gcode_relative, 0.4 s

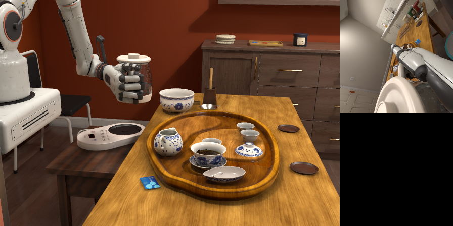R 525 -306 211, 17 -98 -4, -95 -16 -25, 0, tips 92 135 113, 31 60 81, 7 66 84, -18 76 95, -41 66 99. Camera -830 -568 517, 94 14 -30, 15 -99 1

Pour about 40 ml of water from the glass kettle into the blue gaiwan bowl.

G91 G1 X-84.1 Y-30.3 Z14.1 A-0.2 B1.0 C-4.0 S0.0
